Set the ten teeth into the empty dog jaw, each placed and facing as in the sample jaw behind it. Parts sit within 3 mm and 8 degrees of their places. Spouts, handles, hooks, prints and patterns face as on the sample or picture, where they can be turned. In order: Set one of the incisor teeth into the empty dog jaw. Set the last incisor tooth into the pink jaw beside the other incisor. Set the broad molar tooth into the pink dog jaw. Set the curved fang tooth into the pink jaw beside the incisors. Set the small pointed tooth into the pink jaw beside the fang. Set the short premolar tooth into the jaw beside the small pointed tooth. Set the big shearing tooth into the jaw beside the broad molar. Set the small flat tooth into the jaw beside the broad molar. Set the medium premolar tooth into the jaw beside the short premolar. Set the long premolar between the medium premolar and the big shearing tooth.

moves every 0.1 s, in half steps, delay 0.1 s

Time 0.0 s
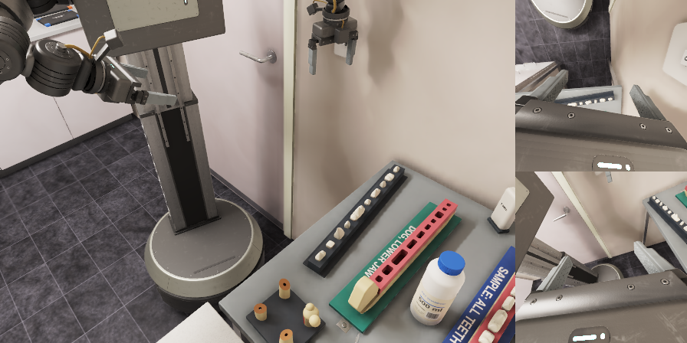C541 R439595431560552561564515425110e340581389 L544619493500600500591500541110e529496465

hold
B501500496
B504500487
B508500473
B512500460
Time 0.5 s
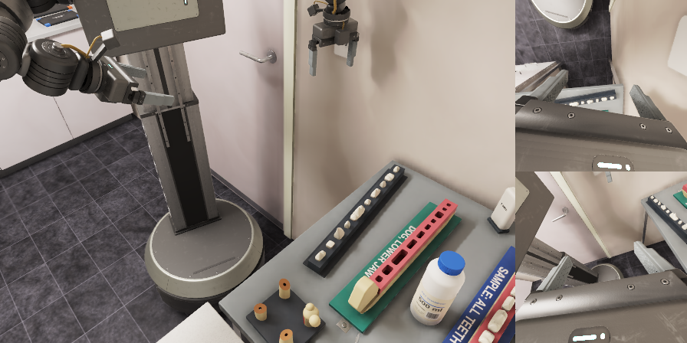C541 R438594430561552559562515423110e338581389 L544619490500600500592500539110e529496462

R497502495 L498500492 B516499448
B519499439
R495500496 B521499432
B522499428
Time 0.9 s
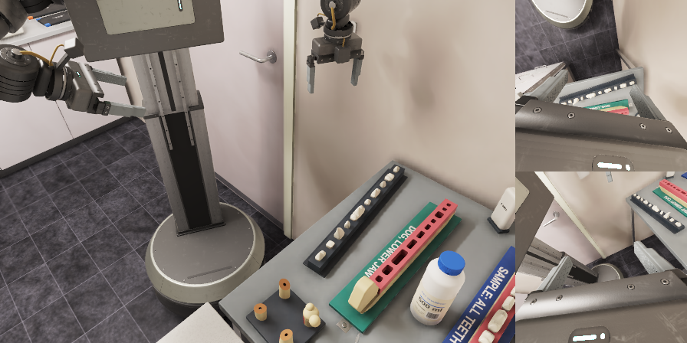C541 R425595420570552549549515414110e322581396 L540620461500600500597500523110e521496440

B523498425
R499500503 L498498501 B523498425
B523498427
B521499434
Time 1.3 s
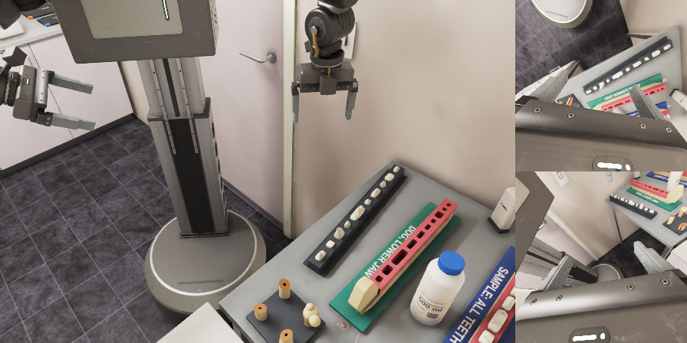C541 R406595412579552532528515405110e300581411 L527619426500600500600500500110e504496409

B519499440
L502500503 B516499448
L503500505 B512499459
B509500472
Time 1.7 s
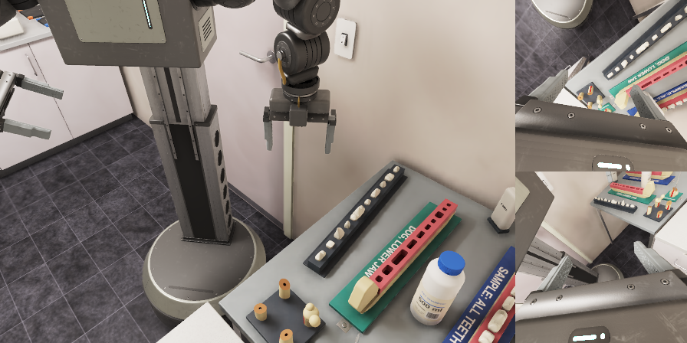C541 R390595408584552518511516402110e285581427 L511619401500600500599500483110e485496387

R504498503 L505500504 B505500485
hold
hold
L504500503
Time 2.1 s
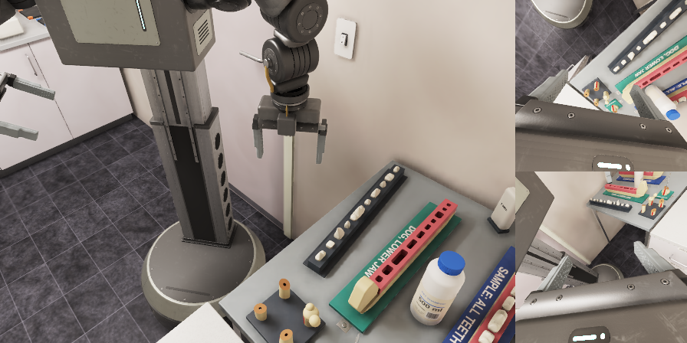C541 R387595407584552514507515401110e282581432 L508620396500600500598500479110e479496381

R501500502
hold
hold
hold
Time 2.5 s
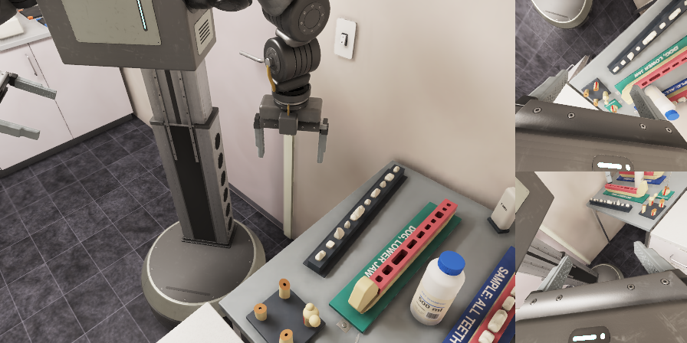C541 R387595407584552514507515401110e282581432 L508619396500600500598500479110e480496381

hold
hold
R500502500 L500502500
R500512500e500512500 L500512500e500512500
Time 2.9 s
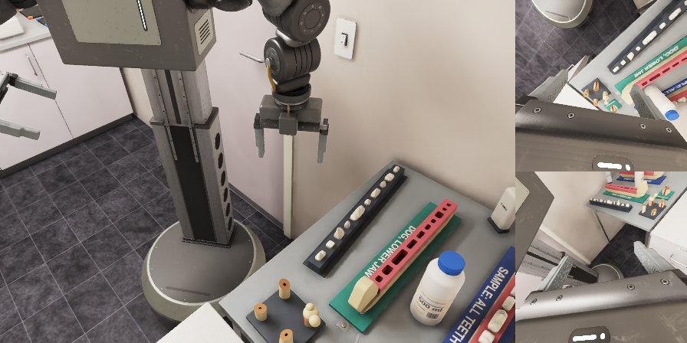C541 R387595407584552514507515401110e282581432 L508620396500600500598500479110e480496381

R500528500e500528500 L500526500e500526500
R500540500e500540500 L500540500e500540500
R500548500e501546502 L500550500e502550495
R500552500e499548503 L500554500e502554492
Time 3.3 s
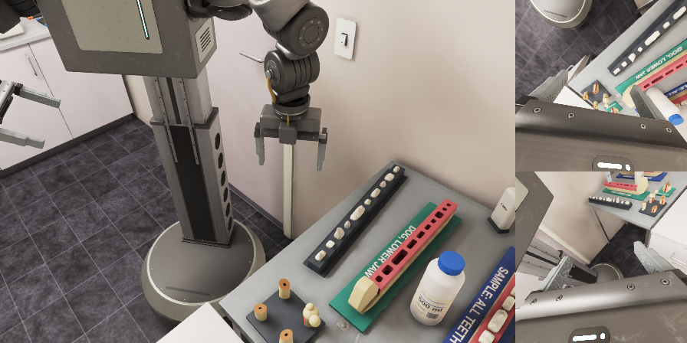C541 R387601407584552514507515401110e282586432 L508626396500600500598500479110e480502381

R500546500e501544502 L500546500e501546497
R500542500e500542500 L500540500e500540500
R501540502e500540500 L500540500e500540500
R500540500e500540500 L500540500e500540500
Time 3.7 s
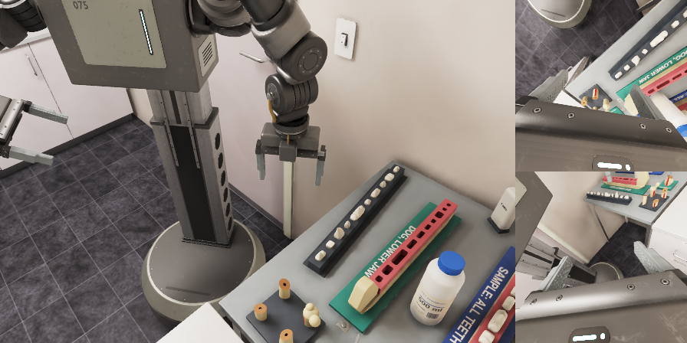C541 R387611407584552514507515401110e282596432 L508636396500600500598500479110e480512380

R500540500e500540500 L500540500e500540500
R500538500e500540500 L500538500e499538503
R500538500e500540500 L500538500e499538503
R500540500e500540500 L501540502e499540503
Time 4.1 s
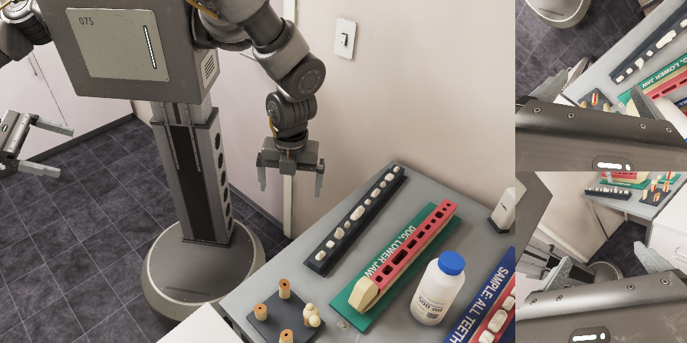C541 R387620407584552514507515401110e282605432 L508645396500600500598500479110e480521380

R500540500e500542500 L501540502e499540503
R501536502e499540498 L500536500e497534506
R500522500e499528498 L499522498e496520509
hold
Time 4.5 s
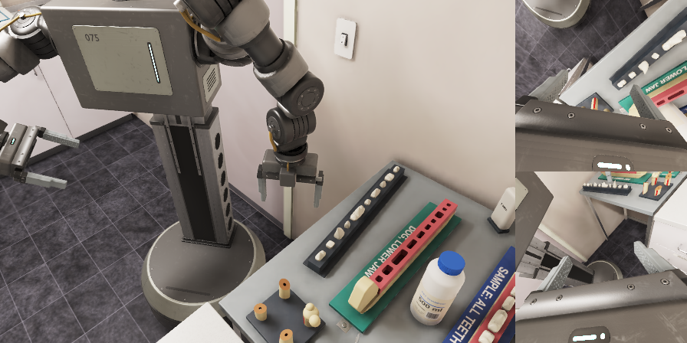C541 R387628407584552514507515401110e282613432 L508653396500600500598500479110e480529381

hold
R501500502
L501502502
R500502500
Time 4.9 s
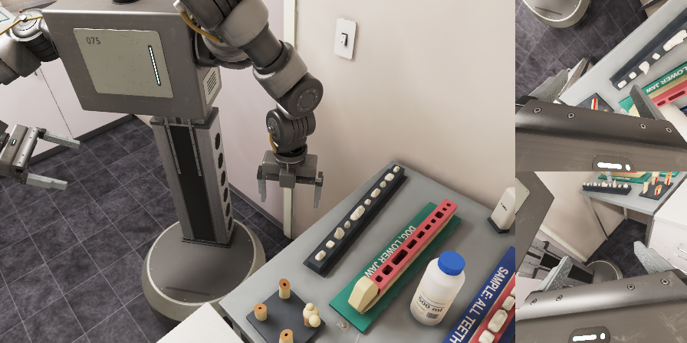C541 R387628407584552514507515401110e282615432 L508653396500600500598500479110e480530381

L503502501500500500460
L508500502501502497460
L521500504502504495460
L538506506501508490460
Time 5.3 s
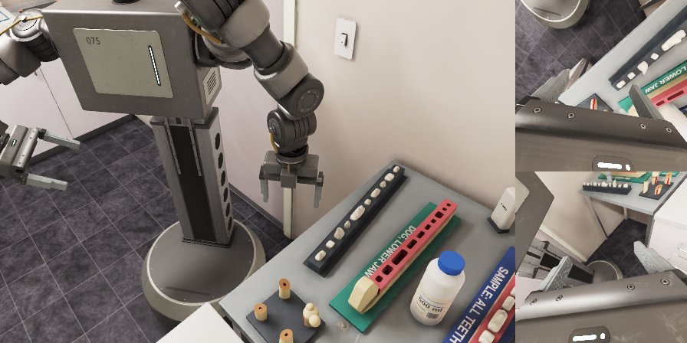C541 R387628407584552514507515401110e282615432 L509653396501600500598499478099e480530381

L555514508504512486460
L576524513509514483460
L590534514516516484465e532552471
L596546515524518489500e542564468
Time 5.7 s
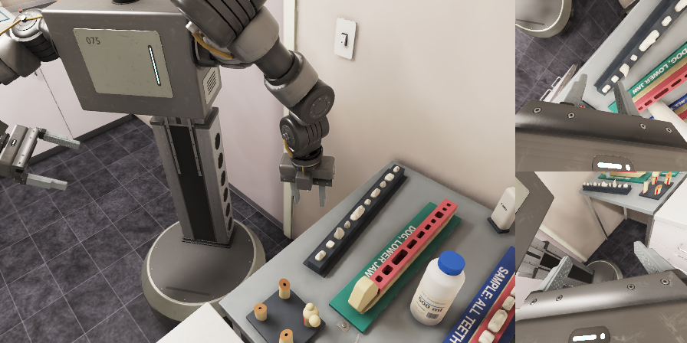C541 R387628407584552514507515401110e282615432 L523657399512599505595490470041e483535378

L593550515529518495500e542574468
L581546514531514499500e537572472
L563538511528510501500
L541526507519506501500
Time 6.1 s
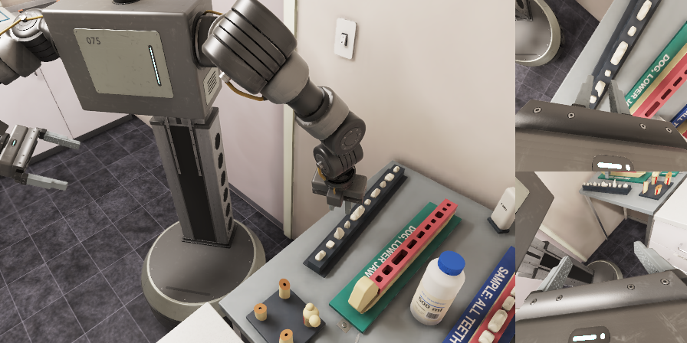C541 R387628407584552514507515401110e282615432 L541667401516596524590496457028e492549372

L524514505512504500500
L511506503
hold
hold
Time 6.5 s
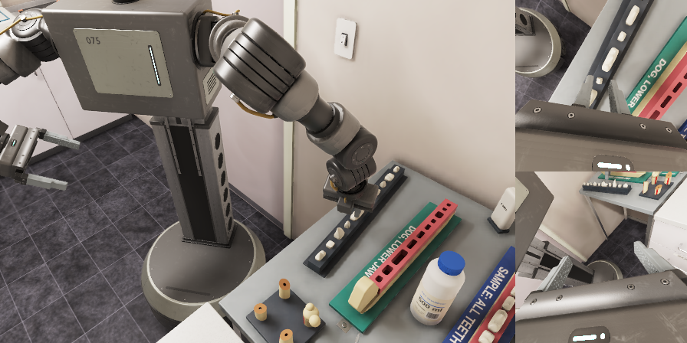C541 R387628407584552514507515401110e282615432 L546670402516594531589500455028e495556370

hold
L497512499
L497528499501500502500
L500544500
L502550499
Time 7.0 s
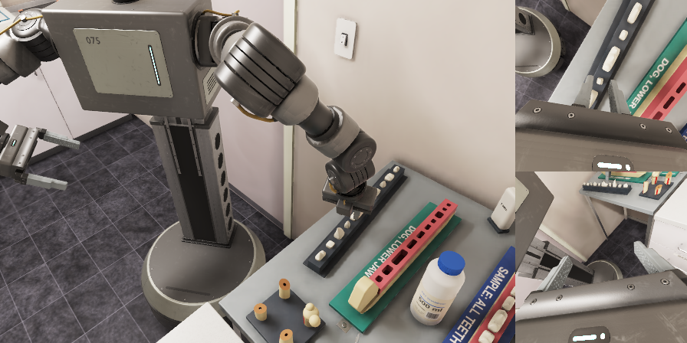C541 R387628407584552514507515401110e282615432 L545672402516594531589500455028e495559369

L500540500
L500526500e496530493
L498512501
hold
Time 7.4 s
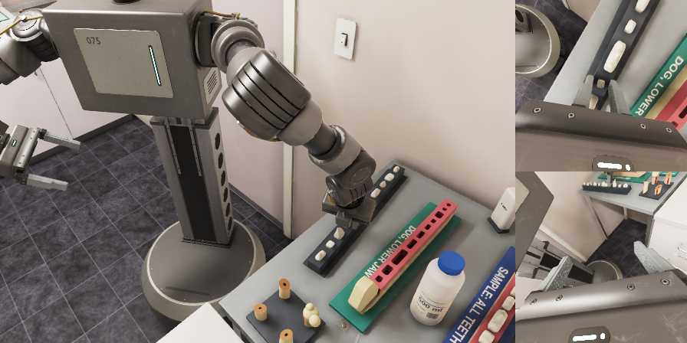C541 R387628407584552514507515401110e282615432 L545681402515594531589501455028e496567367

L499500498
L500502500498500501472
hold
L500500500
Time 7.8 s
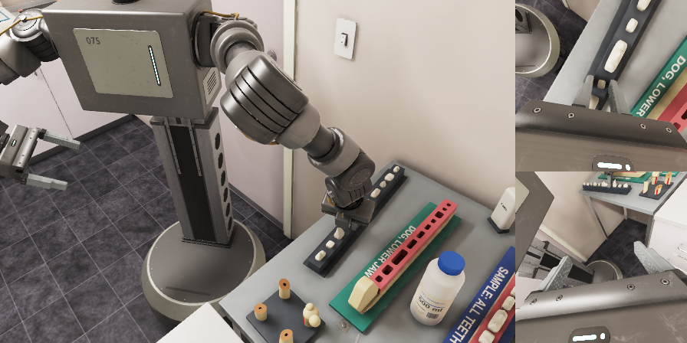C541 R387628407584552514507515401110e282615432 L545682402515594530589500455028e496568367

hold
hold
hold
L502500499500528500500
L502498499500552500500e453524490
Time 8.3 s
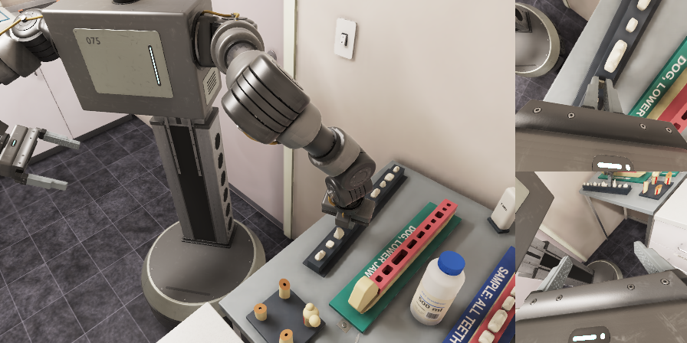C541 R387628407584552514507515401110e282615432 L545682402515594530589500455011e497568367

L500492500499540498500
L498484501499516498500e470508496
L500472500
L501464502
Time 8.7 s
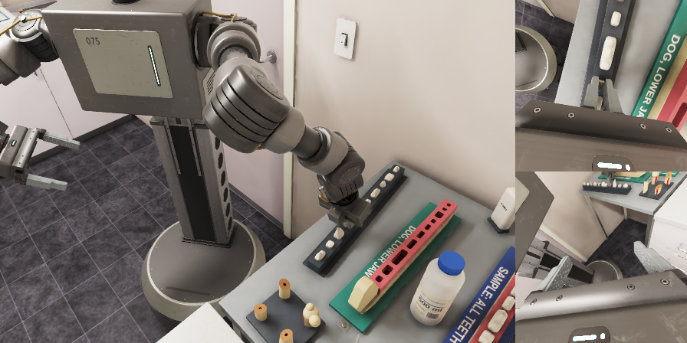C541 R387628407584552514507515401110e282615432 L545680402523594525575500434011e489571366

L501474502
hold
hold
hold
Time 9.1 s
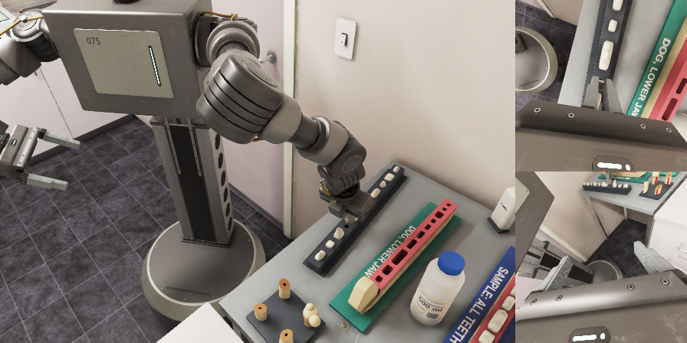C541 R387628407584552514507515401110e282615432 L545675402522594525575500434011e488567366

L512492500
L526482502500502500500
L549468505
L570462507500504500500
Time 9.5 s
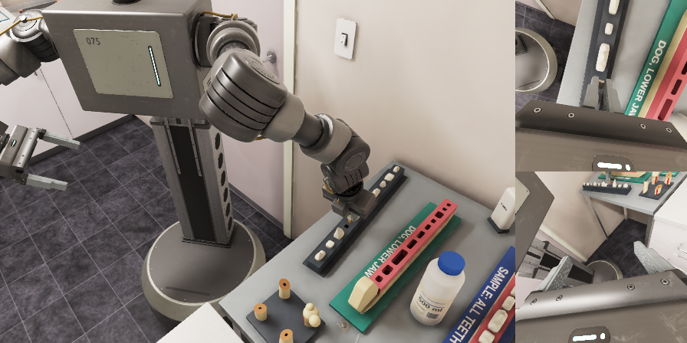C541 R387628407584552514507515401110e282615432 L548673402523594525575500433011e489566367

L594470509501506502500
L613480510500506500500
L623492512500506500500
L627498510500506500500e600512531
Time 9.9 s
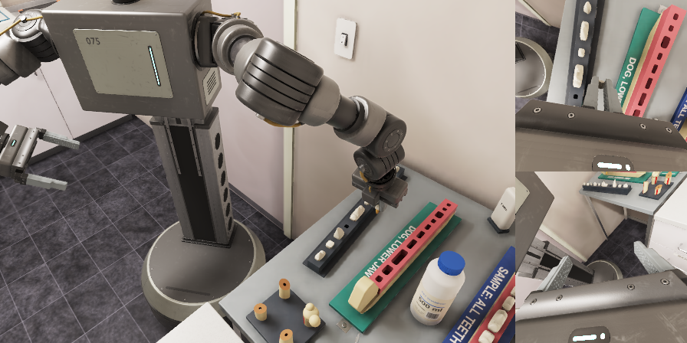C541 R387628407584552514507515401110e282615432 L567667404523594524572501431011e504563370

L623500512499506498500e596514536
L618500510499506498500e588518538
L604500511499506498500e579522539
L585502508499506498500e562520534
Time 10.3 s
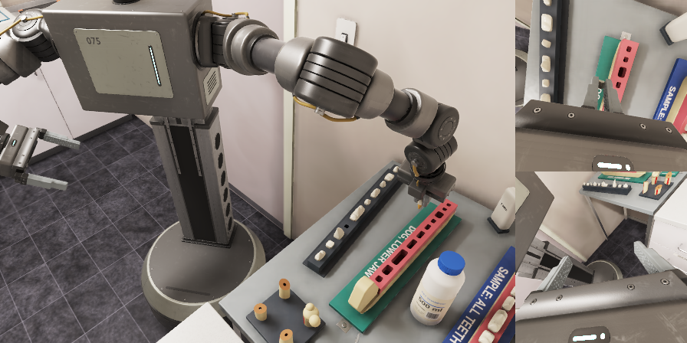C541 R387628407584552514507515401110e282615432 L593667406524594524569501428011e525566378

L558506505e545512528
L535508501e528512517
L514504501
hold
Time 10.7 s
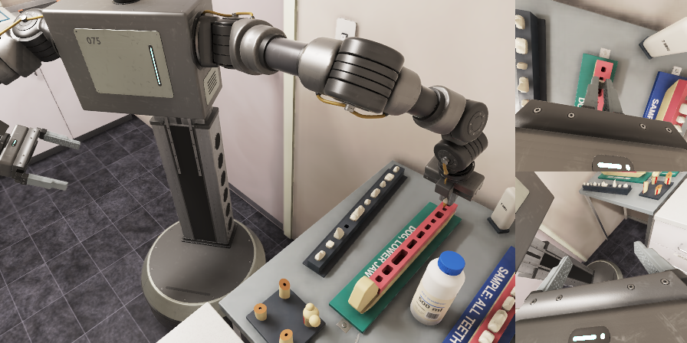C541 R387628407584552514507515401110e282615432 L607668407525594523567500426010e535569384

hold
hold
hold
L500508500
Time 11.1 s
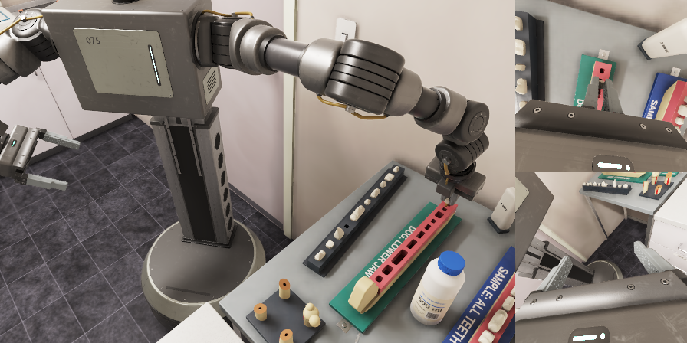C541 R387628407584552514507515401110e282615432 L607668407525594523567500426011e536570384

L500516500
L500522500
L500522500
L500522500
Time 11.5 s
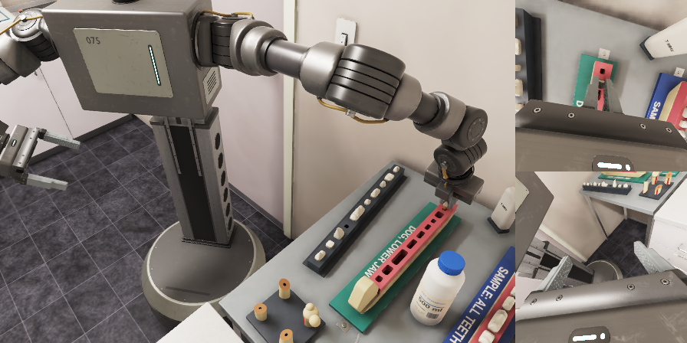C541 R387628407584552514507515401110e282615432 L607671407525594523567500426010e536572384

L500520500
L500518500
L500516500
L500516500
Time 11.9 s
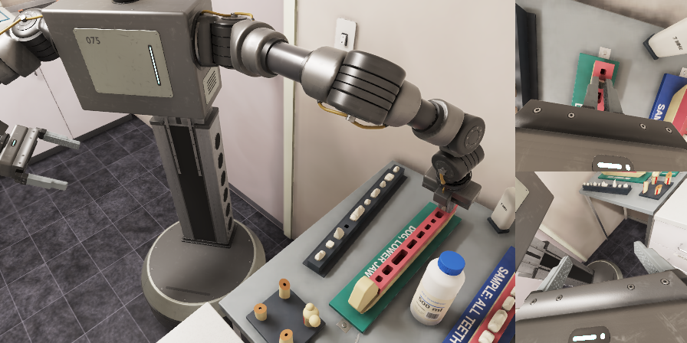C541 R387628407584552514507515401110e282615432 L607675407525594523567500426011e537575384

L500520500
L500522500
hold
hold
L499512498499500503517
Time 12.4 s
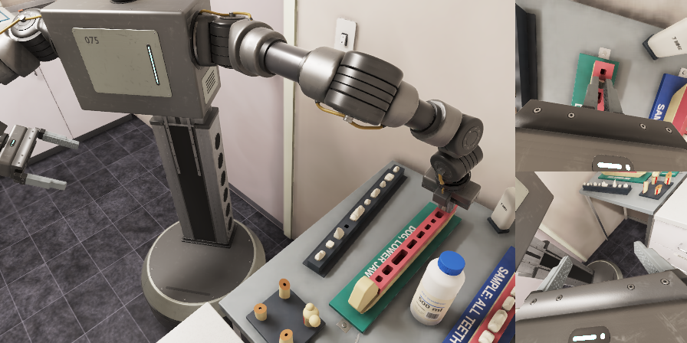C541 R386628408584552514507515401110e282615432 L607675407526594523567499426010e537575384

L499504498
L500502500
hold
hold
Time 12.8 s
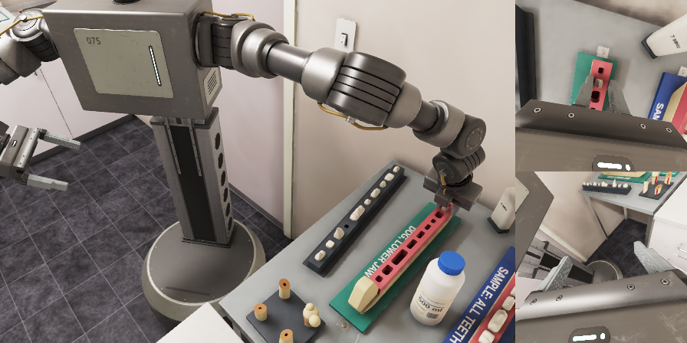C541 R387628407584552514507516401110e282615432 L608675406526594523567500426027e537574384

hold
hold
hold
L501494502
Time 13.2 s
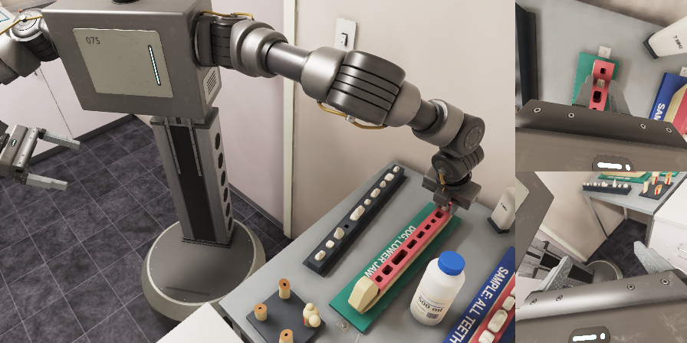C541 R387628407584552514507515401110e282615432 L607675407525594523567500426027e537575384

L499486503
L496474505500502500500
L488466511
L474472524500504500500
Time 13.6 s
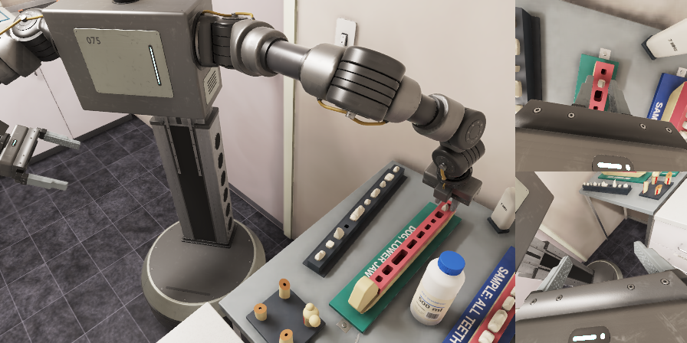C541 R387628407584552514507515401110e282615432 L607671408525594523567500425027e536572384

L458486539500506500500
L444494559502510499500
L432498570502512499500
L423502580502512499500
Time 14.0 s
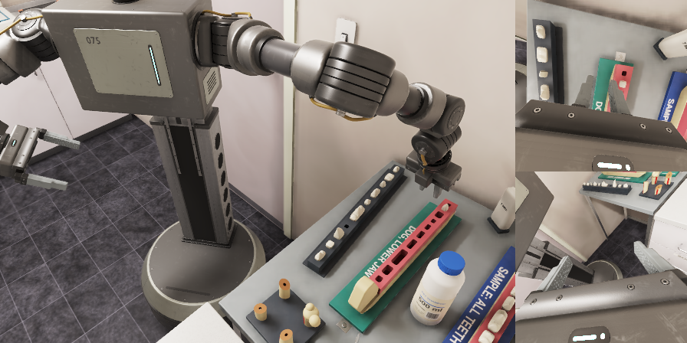C541 R387628407584552514507515401110e282615432 L597668418527594521562500422027e531569381

L423506580502512499500
L433512569500512500500
L446520555501508502500
L463520537501506502500
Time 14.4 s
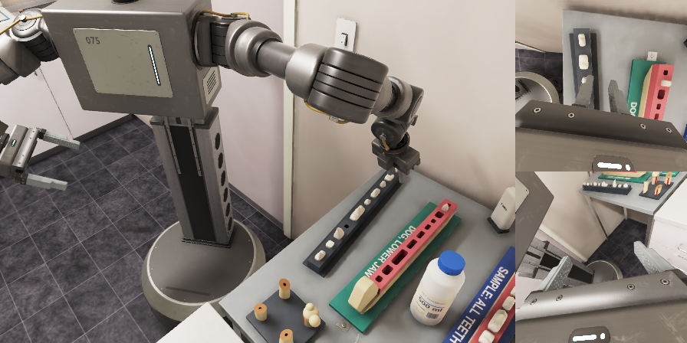C541 R387628407584552514507515401110e282615432 L582670433530594519555500417027e529570379

L478514522
L490506510
L496502505
hold
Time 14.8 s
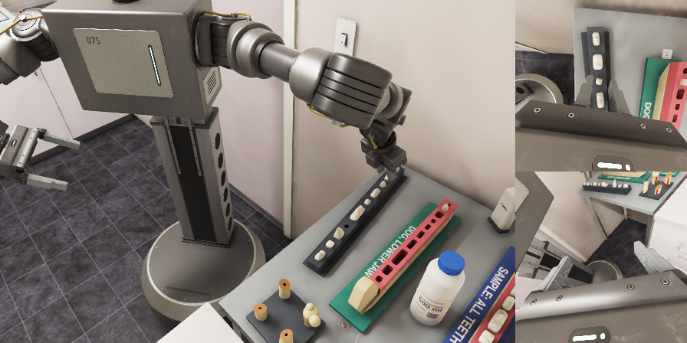C541 R387628407584552514507515401110e282615432 L577672437529594519553500415027e530573380

hold
L500512500
L500522500
L500532500
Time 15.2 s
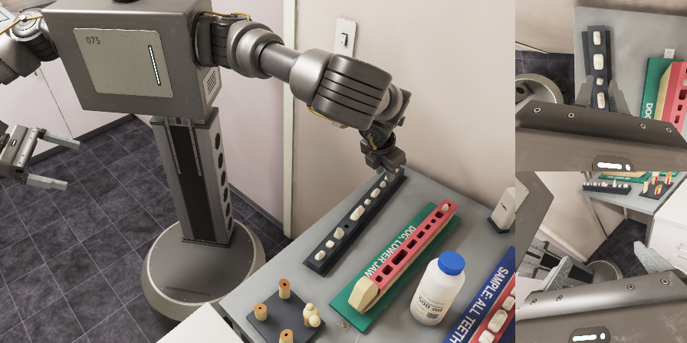C541 R387628407584552514507515401110e282615432 L577674437529594519554500416027e530573380

L500536500
L500532500502502499500e505524502
L500522500
L500508500499500498500
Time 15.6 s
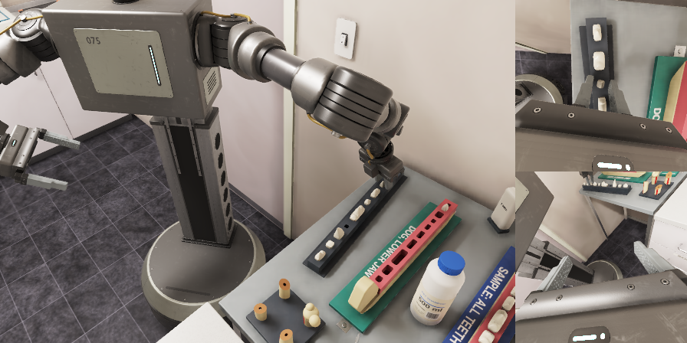C541 R387628407584552514507515401110e282615432 L577681437530594519553501415027e531579380

hold
hold
L500500500500500500472
hold
hold
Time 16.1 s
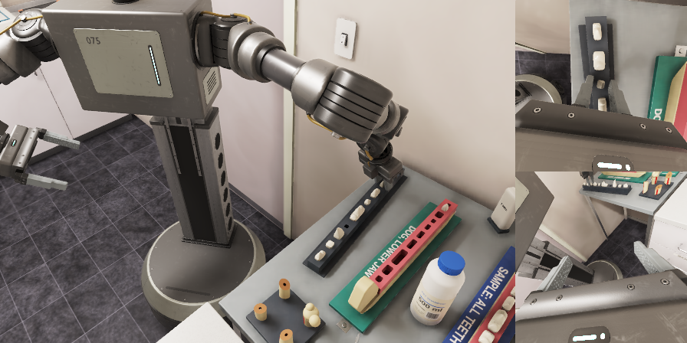C541 R387628407584552514507515401110e282615432 L577681437530593519553500415027e532580380

hold
hold
hold
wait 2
L498500501500484500500
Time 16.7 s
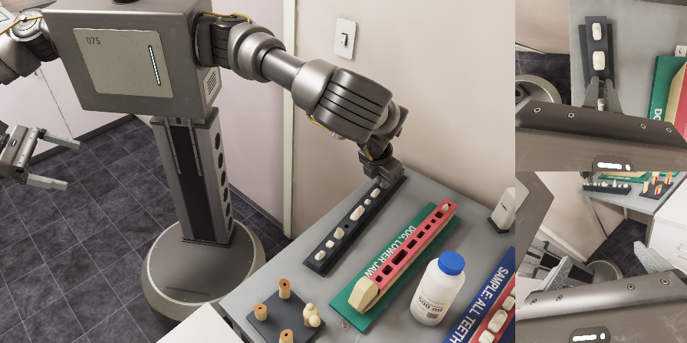C541 R387628407584552514507515401110e282615432 L577681437530593519553500415010e532580380

L499500503500468500500
L498500501500462500500
L500498500500466500500
L500492500500478500500
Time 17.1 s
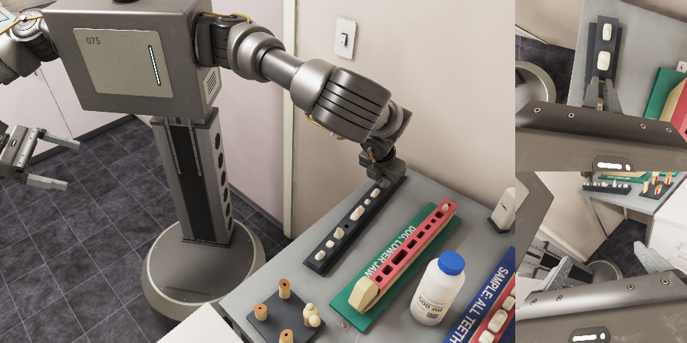C541 R387628407584552514507515401110e282615432 L577682437525594525570500429010e531579379

L500486500
L498474501
L500464500
L500472500
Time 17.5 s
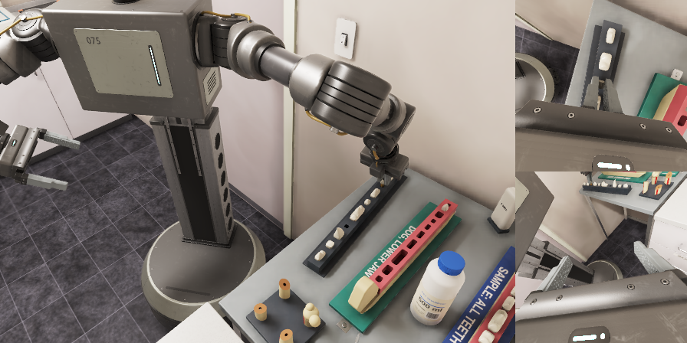C541 R387628407584552514507515401110e282615432 L577677437524593526575500433010e530576379

hold
hold
hold
hold
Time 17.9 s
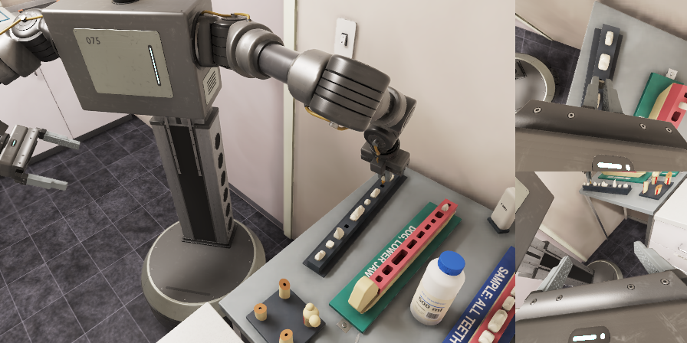C541 R387628407584552514507515401110e282615432 L577675437524594526574500433010e530574379

L507492496
L518484488
L534472474500504500500
L549464461
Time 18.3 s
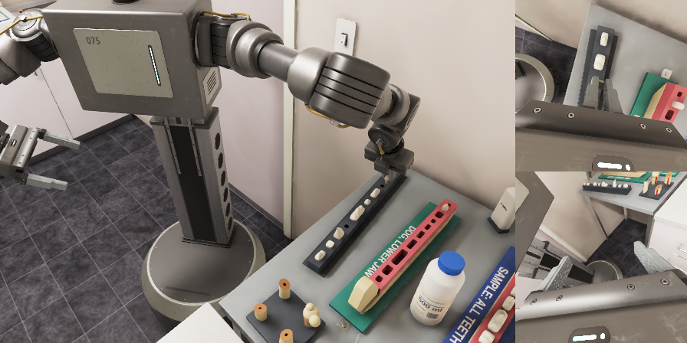C541 R387628407584552514507515401110e282615432 L580673436524594526574500433010e529572379

L567466447500506500500
L580476437500508500500
L587488433500508500500
L587496433500508500500
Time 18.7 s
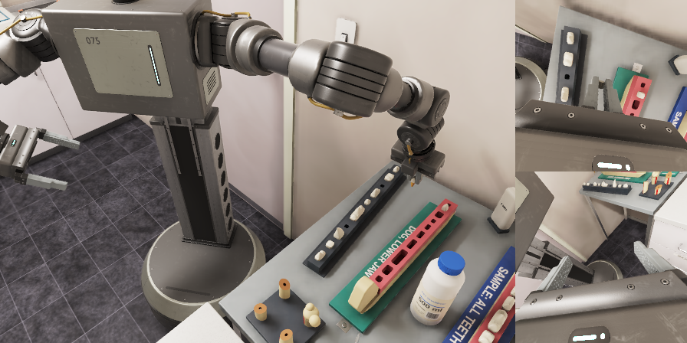C541 R387628407584552514507515401110e282615432 L594667424525594525571501429010e530568380

L574502443499508498500
L560504455499506498500
L541506470
L523506483
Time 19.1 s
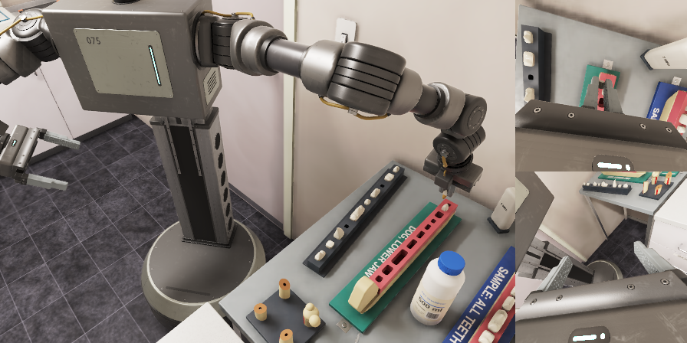C541 R387628407584552514507515401110e282615432 L609667413526593525568501426010e536570384

L510506492
L503502496500502500500
hold
hold
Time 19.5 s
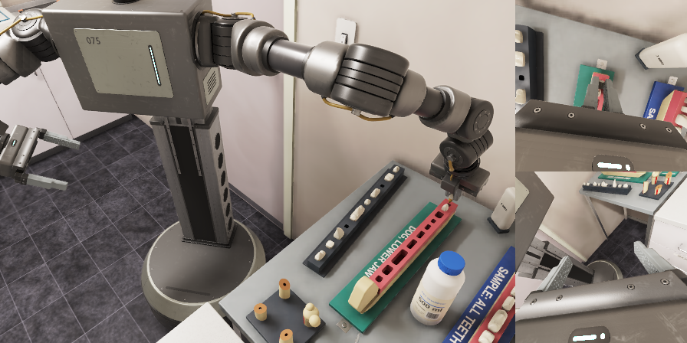C541 R387628407584552514507515401110e282615432 L611668411526593524567500426010e538572386

L501506502
L502514503
L501520502499500498500
L500524500
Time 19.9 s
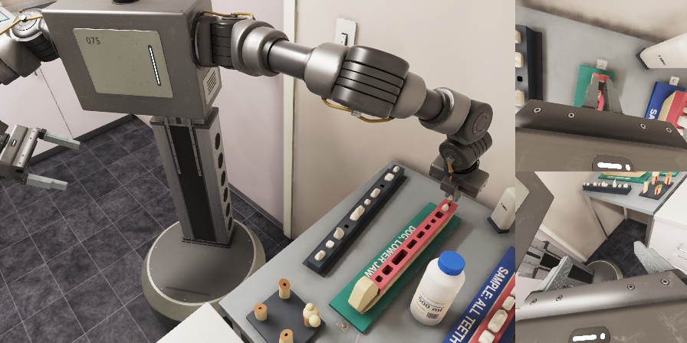C541 R387628407584552514507515401110e282615432 L611670411526593524567500426010e539573386

L500522500
L501520502
L501518502
L501516502
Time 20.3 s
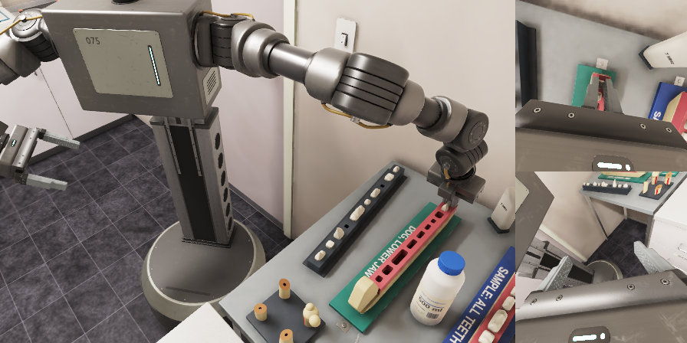C541 R387628407584552514507515401110e282615432 L611674411527593524567499426010e539576386

L501516502
L501520502
L501522502
hold
